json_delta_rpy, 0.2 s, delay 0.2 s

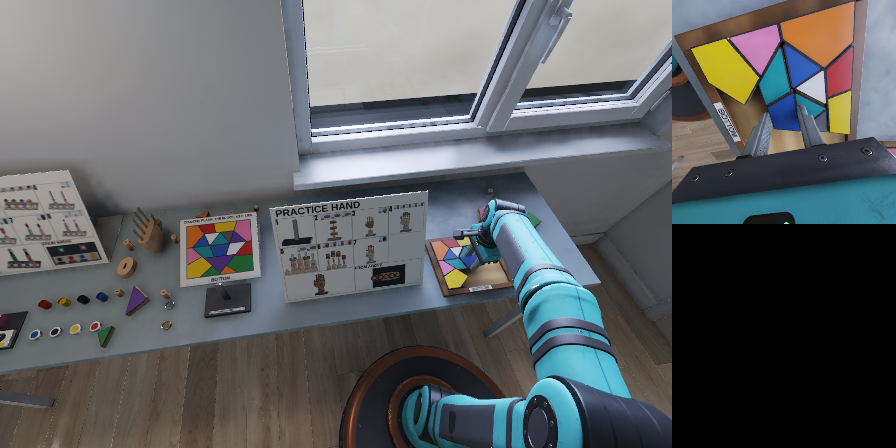R 370 -299 36, 0 0 -100, 95 -31 0, 36. Camera 140 298 898, 51 -26 -82, -45 -89 1

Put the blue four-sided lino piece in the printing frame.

{"arm": {"grip": 0.47}}
